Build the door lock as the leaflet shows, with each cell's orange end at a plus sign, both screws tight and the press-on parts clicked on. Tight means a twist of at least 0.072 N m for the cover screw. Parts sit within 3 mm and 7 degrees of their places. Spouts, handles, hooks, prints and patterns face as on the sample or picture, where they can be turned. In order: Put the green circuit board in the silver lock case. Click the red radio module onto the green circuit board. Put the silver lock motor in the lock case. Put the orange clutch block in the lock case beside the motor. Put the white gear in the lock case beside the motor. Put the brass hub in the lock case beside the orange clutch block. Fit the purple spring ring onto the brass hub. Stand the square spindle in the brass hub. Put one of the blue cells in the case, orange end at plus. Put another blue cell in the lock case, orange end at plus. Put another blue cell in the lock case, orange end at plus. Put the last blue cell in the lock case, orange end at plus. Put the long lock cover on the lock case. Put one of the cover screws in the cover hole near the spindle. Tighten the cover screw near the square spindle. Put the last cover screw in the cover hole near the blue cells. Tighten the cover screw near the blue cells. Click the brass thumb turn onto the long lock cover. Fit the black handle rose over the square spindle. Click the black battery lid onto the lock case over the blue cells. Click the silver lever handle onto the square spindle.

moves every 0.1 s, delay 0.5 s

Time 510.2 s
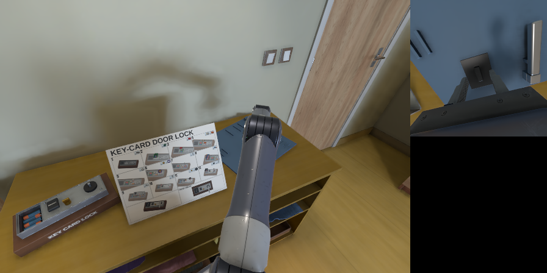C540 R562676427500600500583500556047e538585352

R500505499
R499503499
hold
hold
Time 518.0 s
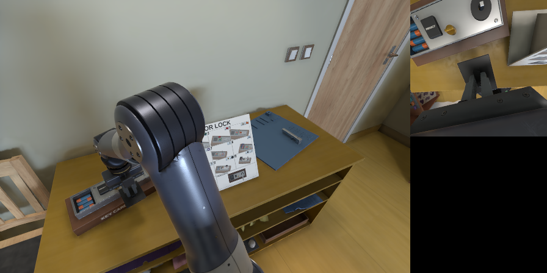C540 R429649350501600501580499560013e479543303

R452507503
R459512503
R470516502500499501500
R484516501
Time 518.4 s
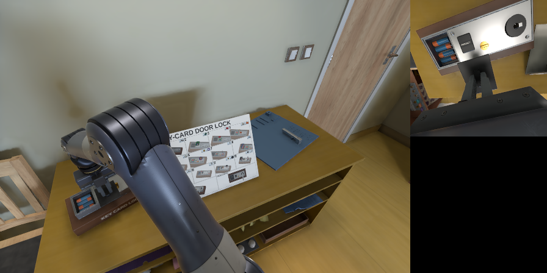C540 R406650352500600500580499560013e465553307

R495514500
R501508500
hold
hold
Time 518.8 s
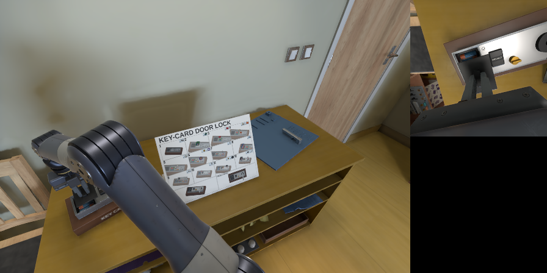C540 R387654353500600500580499561013e452566311

hold
hold
hold
hold
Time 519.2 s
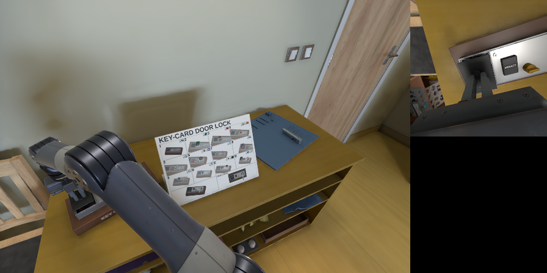C540 R384660353500600500579500561013e451569311

R503498500
hold
hold
R501499500
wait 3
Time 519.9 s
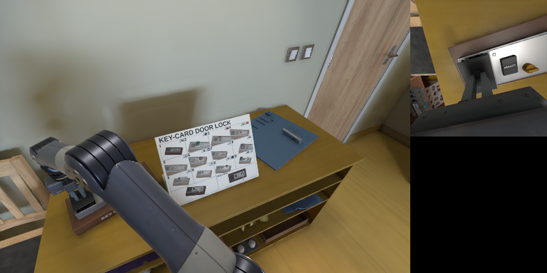C540 R384660354500600500579500561013e451569311

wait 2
R501501500
R501504500
R501506500
R502505500
R502505500
R501505500
R501505500
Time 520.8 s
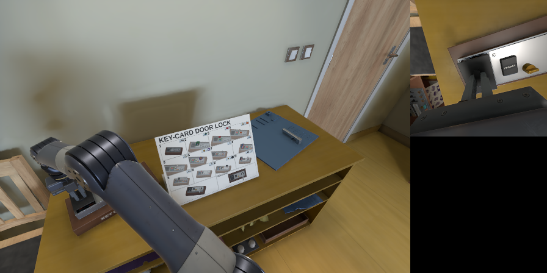C540 R384660354500600500579500561013e451569311

R501505500
hold
hold
R502503499
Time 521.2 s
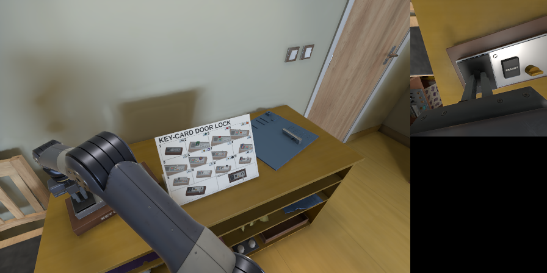C540 R384663354500600500579500561013e450570312

R502505499
R502507499
R502509499
R502511499
R502513499
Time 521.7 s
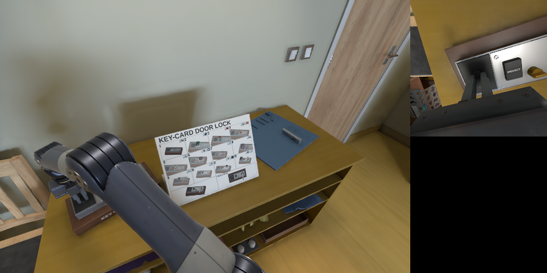C540 R384665354499600500579500561013e449571312

R502515499
R502517499
hold
hold
R502515499
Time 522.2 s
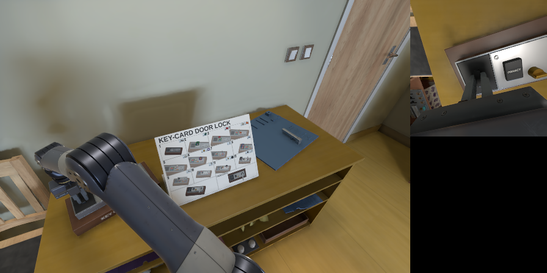C540 R384665354499600501579500561013e449571313

R502512499
R502510499
R502507499
R502505499
R502502499
R502500499
R502498499
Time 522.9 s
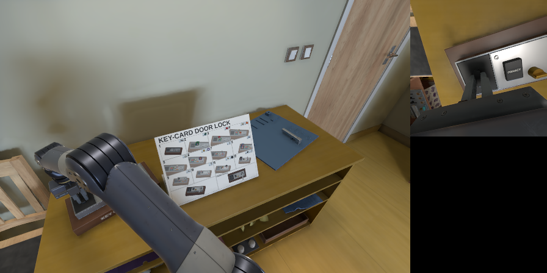C540 R384665354499600501579500561013e449571313

R502497499
hold
hold
R502497499500500499510
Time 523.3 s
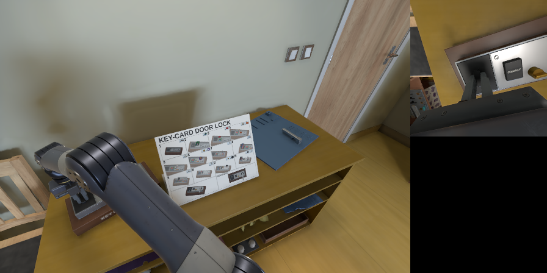C540 R384665354499600501579500561013e450571312

R502497499500500499507
hold
hold
hold
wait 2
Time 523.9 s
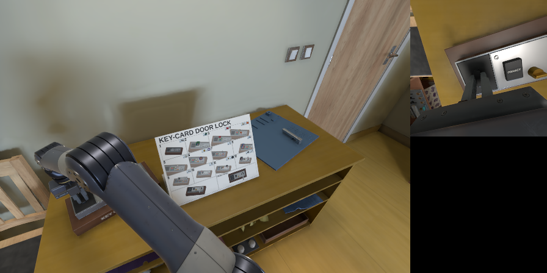C540 R384665354499600501579500561015e450571312

R501493500
R501486500
R504476500
R509470500
